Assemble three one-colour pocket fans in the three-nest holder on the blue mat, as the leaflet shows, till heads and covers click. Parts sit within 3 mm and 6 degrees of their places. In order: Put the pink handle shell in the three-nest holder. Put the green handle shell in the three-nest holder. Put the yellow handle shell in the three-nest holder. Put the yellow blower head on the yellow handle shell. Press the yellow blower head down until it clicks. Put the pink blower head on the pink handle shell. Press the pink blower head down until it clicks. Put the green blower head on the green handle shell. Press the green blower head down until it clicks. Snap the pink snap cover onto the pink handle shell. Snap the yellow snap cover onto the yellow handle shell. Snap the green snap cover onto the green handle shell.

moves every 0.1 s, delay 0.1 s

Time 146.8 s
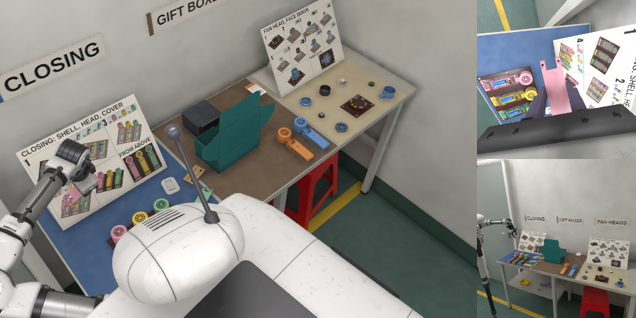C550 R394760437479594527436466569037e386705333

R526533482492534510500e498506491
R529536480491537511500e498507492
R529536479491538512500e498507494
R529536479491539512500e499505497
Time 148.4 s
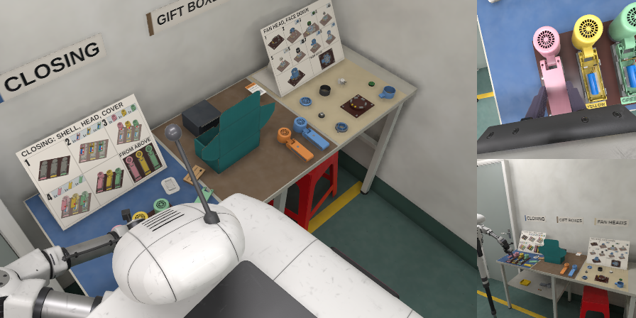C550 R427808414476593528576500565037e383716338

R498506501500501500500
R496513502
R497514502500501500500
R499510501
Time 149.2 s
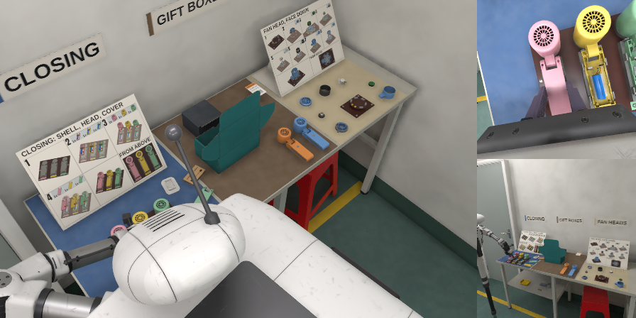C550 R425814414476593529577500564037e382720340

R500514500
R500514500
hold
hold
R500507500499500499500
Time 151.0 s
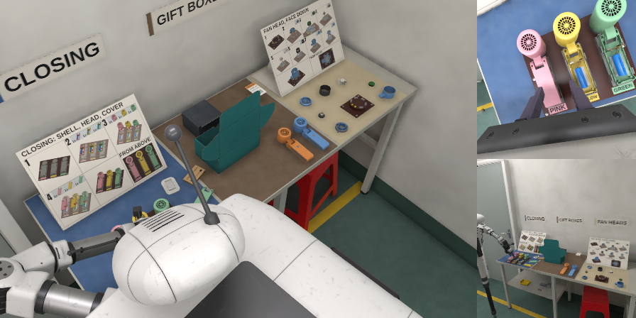C550 R435807416480593530587503549056e384715343

R555499535494540500500e516493555
R555500535495541499500
R555500534496541499500
R555501534498541497500
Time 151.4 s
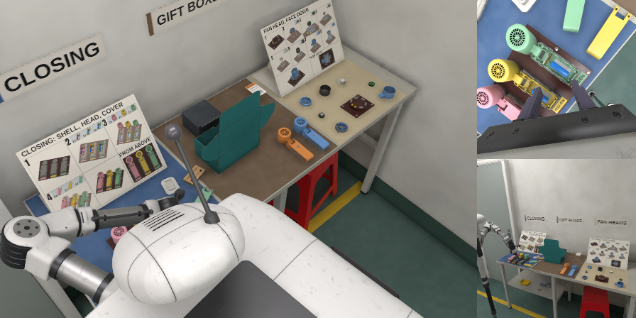C550 R459806431497596528599506491056e391712367

R554502533499540496500
R551505531500537496500e520515538
R546510529501533496500e520518535
R532517521502522497500
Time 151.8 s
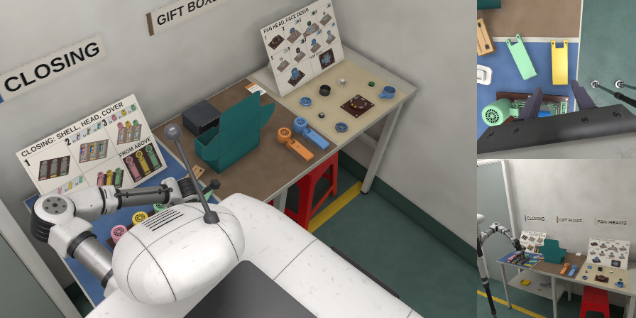C550 R482807444517596523579501439056e399716385

R517519512501510498500
R506513505501503499500
hold
hold
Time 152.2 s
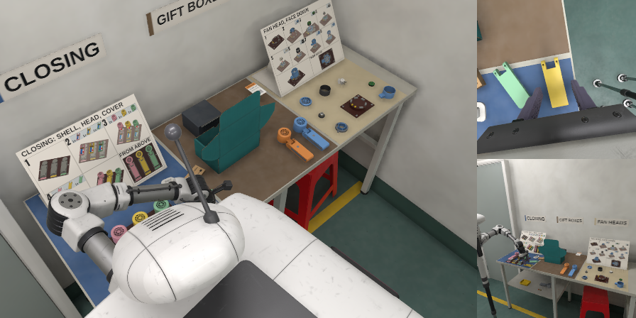C550 R489814449522595521569500427056e404723393

hold
R499508503500499500492
R499515505499498500500
R501517505
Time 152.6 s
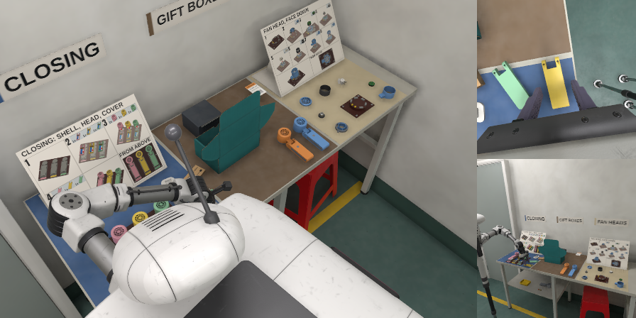C550 R488816450522595521569500428056e404724393

R502514504
R502508502
hold
R500500500
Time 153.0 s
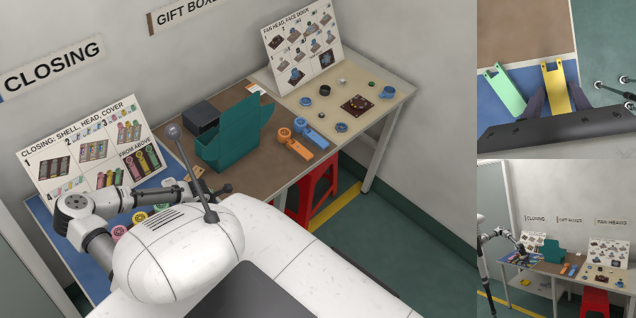C550 R489820451522595521570499429048e405729395

R500500500500500500460
R500500500500500500460
R500500500500500500462
hold
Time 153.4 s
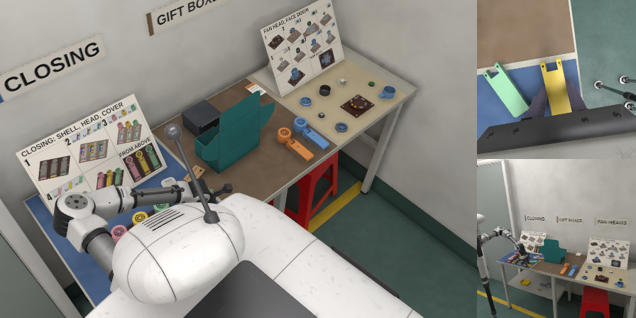C550 R489821451522595521570499429037e406729395

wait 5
R499486500500499500500e498488497
R497471499500497500500e498478494
R486461493500488501500e493469485
R474460487499477502500
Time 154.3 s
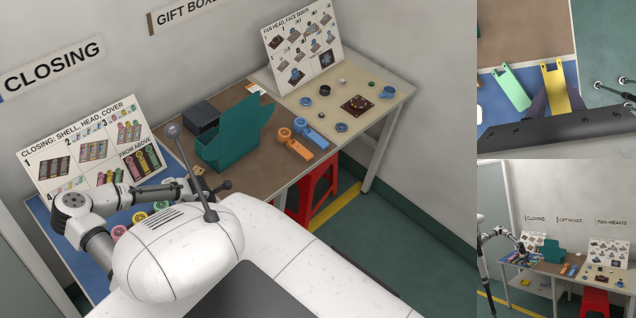C550 R488815451521595521571500430037e405724394

R463472483499467502500
R458489480499461502500
R455498478500459502500e485488473
R454500478501459501500e486489472
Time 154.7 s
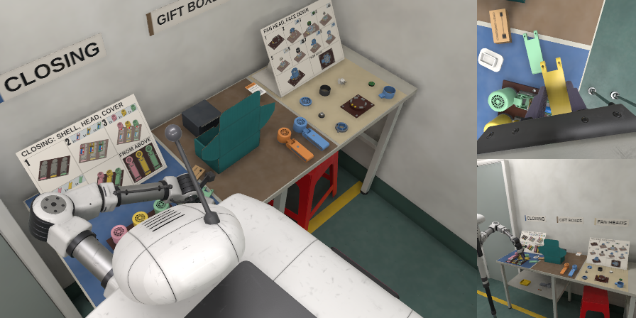C550 R474803444508596527595501468037e399713383

R454500477501459500500e486492471
R454501476500459499500e487496471
R456503477500460499500e488499473
R460506479501463499500e490502476
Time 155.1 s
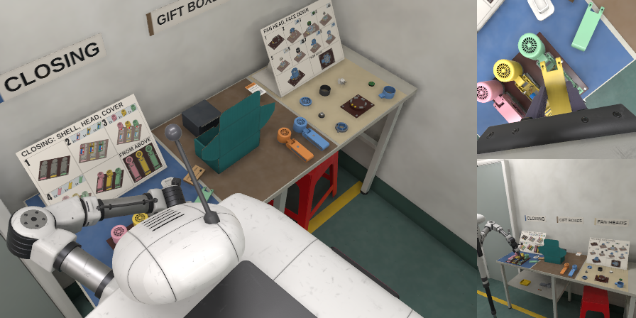C550 R454803435491596528596501528037e393710370

R471512485501474500500
R483517491501485500500
R493512496500493500500
hold
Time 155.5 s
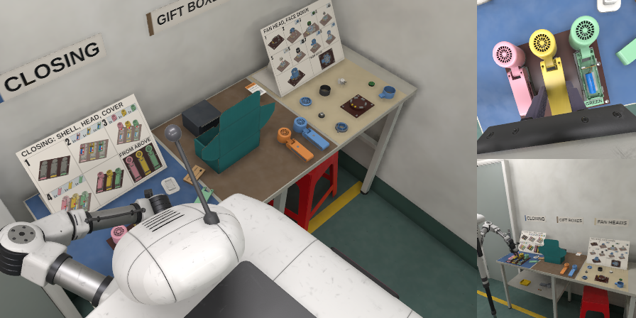C550 R441807428481595523577500564037e389713363

hold
R499506500500500501500
R498513501
R499513502
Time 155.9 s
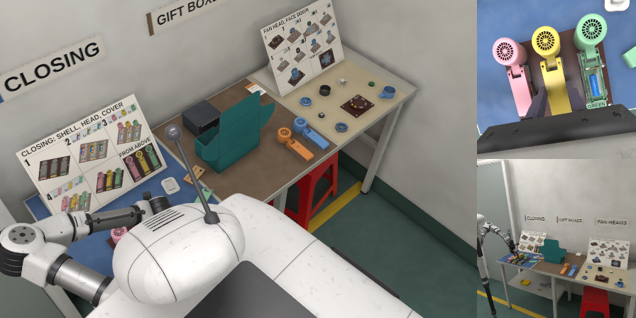C550 R441809428480595523576500565037e389714363

R500510501
R500509500
R500509500
R500511500
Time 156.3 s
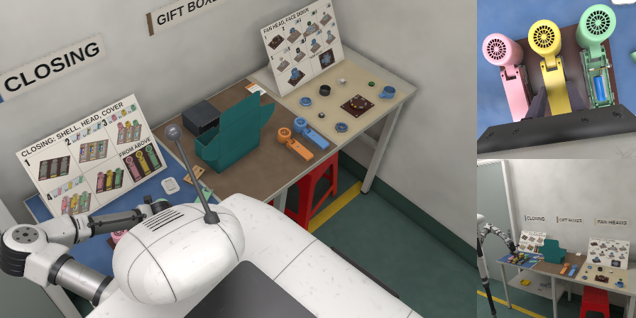C550 R440814428480595523576500565037e389717365

R500515500
hold
hold
R500508499499500500500
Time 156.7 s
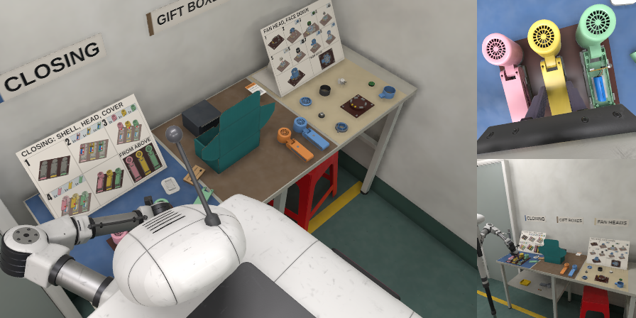C550 R440814428479595524576500565037e388718365

R500502499500500500512
R500500499
hold
hold
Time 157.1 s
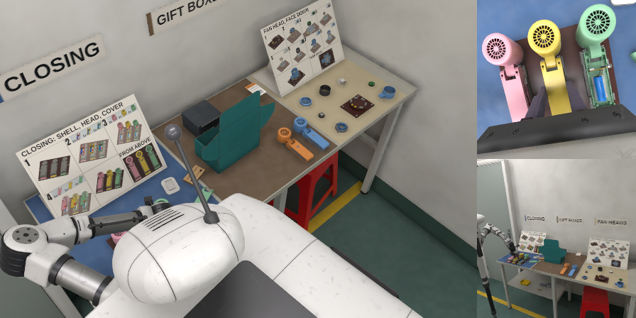C550 R440814428479595524576500565037e388718365

hold
hold
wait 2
R505488499500502500507
R513477500500505499500e505482501
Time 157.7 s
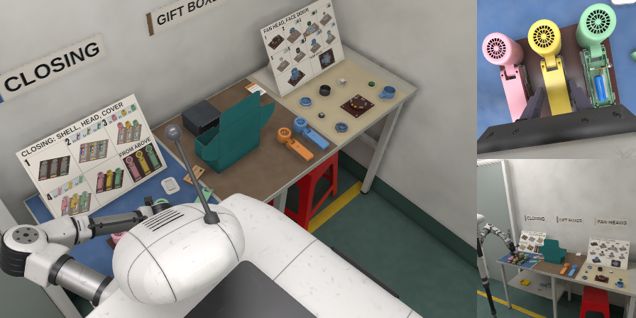C550 R440814428479595524576501565049e388718365

R529478511500516498500
R544486525499529497500
R548494537500536498500
R545498544501539499500e516505534
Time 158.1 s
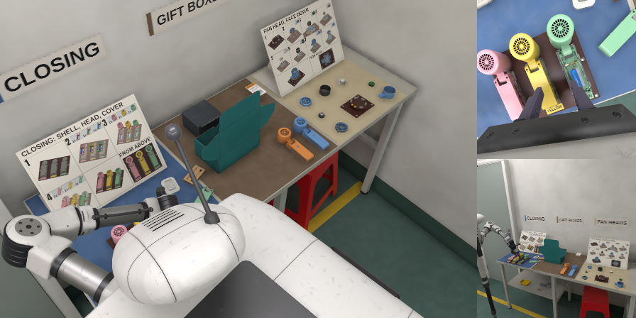C550 R452806432487595528589499546056e392713370

R537500550501539500500e517506533
R529501555502538501500e518507531
R522506554503534501500e517513529
R518512548503528501500e515519526
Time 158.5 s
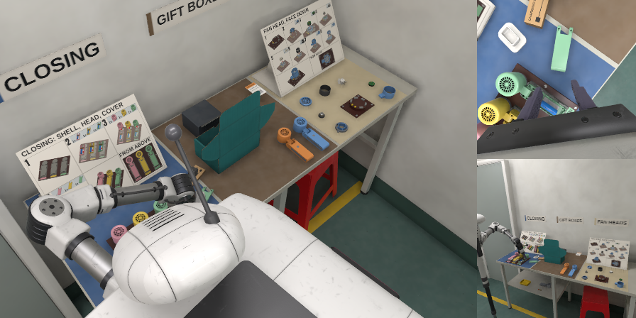C550 R469806453504595531599499490056e399715384

R512518534502518501500e511521520
R506520519502508500500e508517513
R501513508501503500500
R499505503
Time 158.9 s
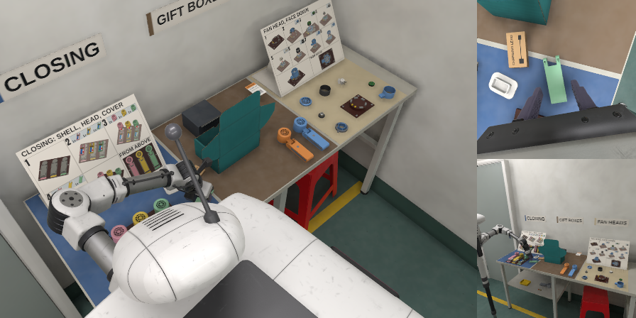C550 R475812468513594531593500462056e405723394

hold
hold
R500509502500500499492
R500516504500501499500
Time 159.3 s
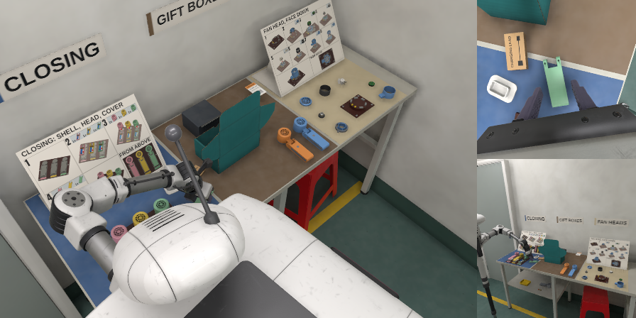C550 R475813469513594531592501461056e405724394

R501518505
R501514505
R501508503
hold
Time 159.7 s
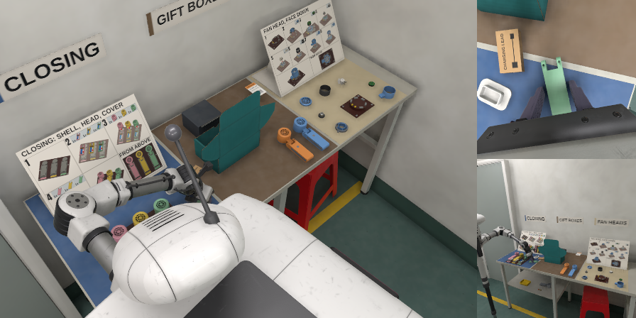C550 R475820471514594531592500460048e406729396

R500500500
R501500500500500500460
R501500500500500500460
R500500500500500500462
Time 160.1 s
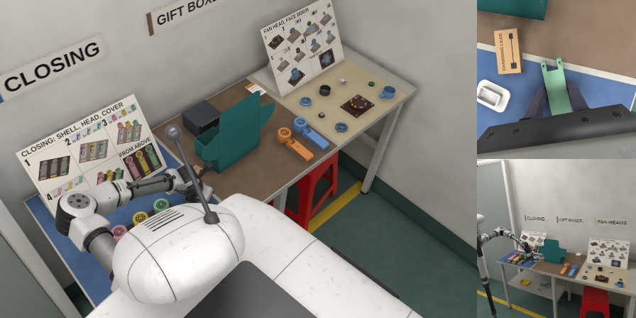C550 R475821471514594531592500460038e407729396

hold
hold
hold
R498487495
R495473490499499500500e492481489
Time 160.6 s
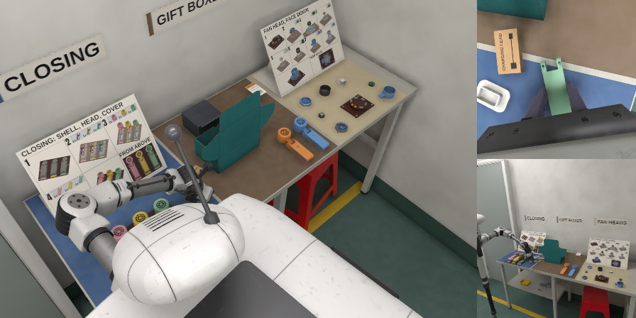C550 R475820471514594531592500460037e407729396

R490462481499491499500e489469482
R486459473498482499500
R482472469498472499500
R481488468498463499500
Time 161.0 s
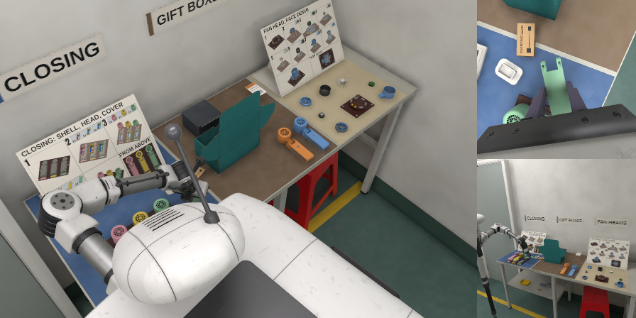C550 R470804462509594532597498478037e402718389

R480498468498459500500e496487489
R480500468499459501500e499488493
R481502469500460502500e499493496
R482505471500463502500e500497499
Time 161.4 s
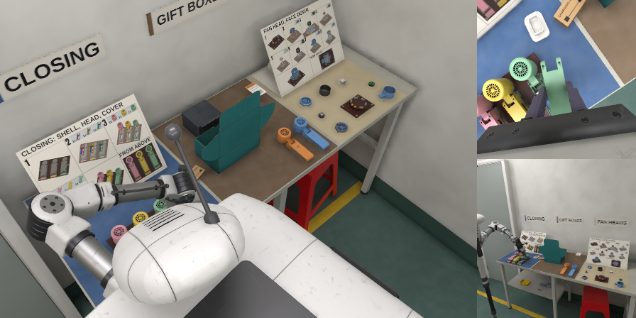C550 R462803448490595530593498536037e399712383

R487513479500474502500
R493518488500485502500
R497513495500493501500
hold
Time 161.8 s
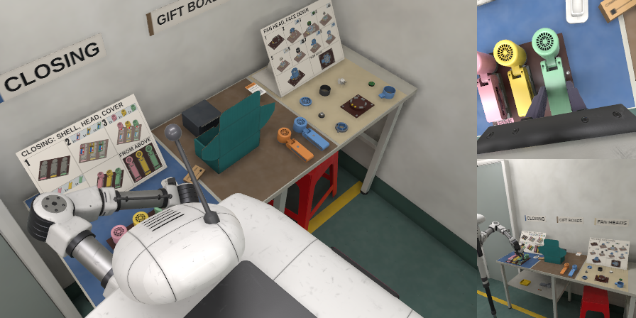C550 R457809440478594525576500565037e400713384

hold
hold
R499506502
R498512503
R499512502499501501500
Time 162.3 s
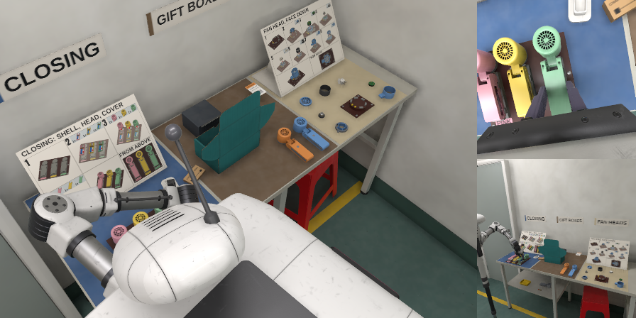C550 R456810441478594525576500566037e399715384

R500510501
R500509501500500500500
R500509500
R500512499
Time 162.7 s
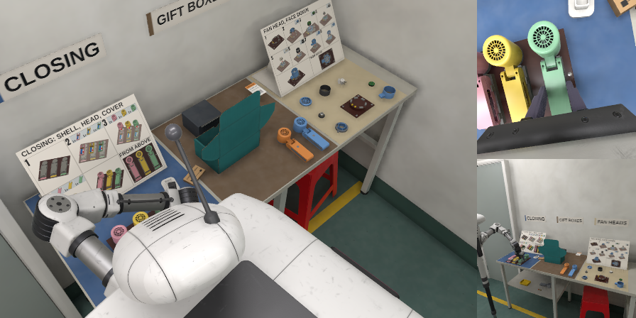C550 R456814442477594525576501565037e400718386

R500515499
R500516499
hold
hold
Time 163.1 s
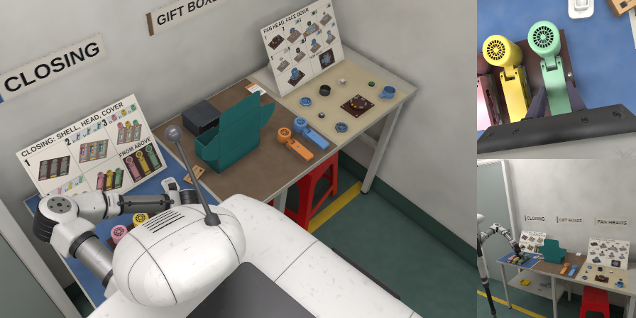C550 R456814441476593526576501565037e400719386

R500508500499500499500
R501501500500500499512e501497500
R501500500500500500500
hold
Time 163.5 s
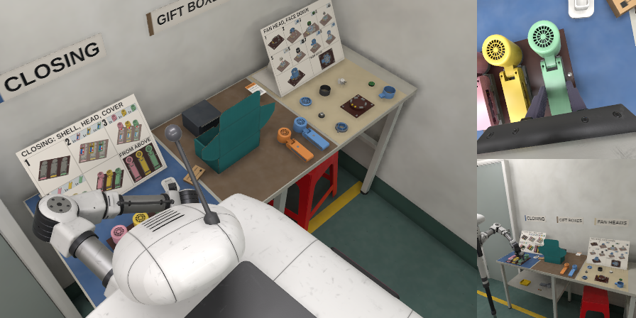C550 R456814441477594526576501565037e400718386

hold
hold
hold
hold
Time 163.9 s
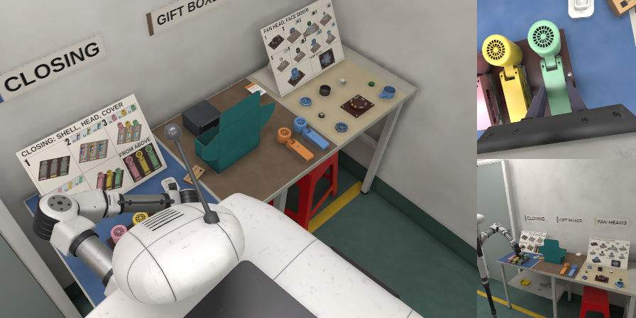C550 R456814441476594526576501565037e400717387

hold
hold
hold
R502489497500500500507
R505477494
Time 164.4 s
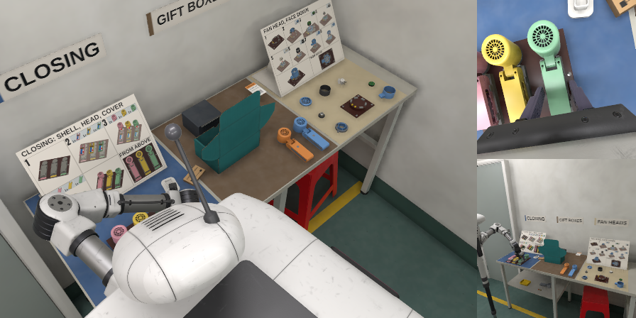C550 R456814441476594526576501565049e400718387

R507466490500500499500
R509460486500500498500e493485483
R508459481500500496500e486493475
R505463478501501494500
